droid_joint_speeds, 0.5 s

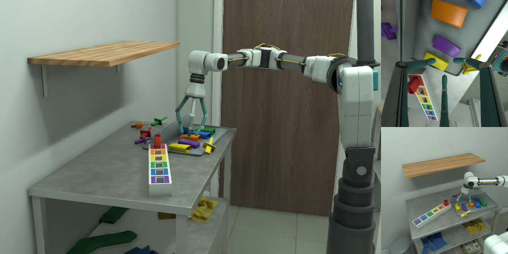R joints 102 41 -91 106 92 -80 -97, 642 -104 76, 11 16 -98, -95 31 -6, 54, tips 0 -33 200, 29 17 199, -29 17 199. Torso joints 260. Base. Camera 292 1532 567, 20 -94 -27, -98 -21 1

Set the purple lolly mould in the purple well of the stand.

[-0.01, -0.28, -0.05, -0.71, 0.47, -0.41, 0.73, 0.70, 0.000, 0.000, 0.000, 0.000, 0.000, 0.000, 0.000, 0.000, 0.000, 0.004, 0.000, 0.000, 0.000]
